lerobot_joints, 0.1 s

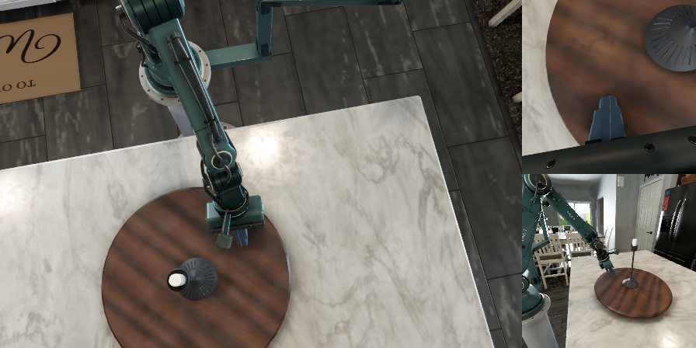R joints -15 20 125 5 8 -163, 444 92 961, 46 3 -89, -5 -100 -7, 0. Camera 526 111 1906, -22 5 -97, 19 98 1
{"j1.pos": -14.7, "j2.pos": 19.8, "j3.pos": 125.5, "j4.pos": 4.8, "j5.pos": 7.6, "j6.pos": -163.2, "grip.pos": 0}

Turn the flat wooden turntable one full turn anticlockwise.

{"j1.pos": -11.8, "j2.pos": 15.6, "j3.pos": 132.1, "j4.pos": 4.7, "j5.pos": 7.1, "j6.pos": -162.6, "grip.pos": 0}
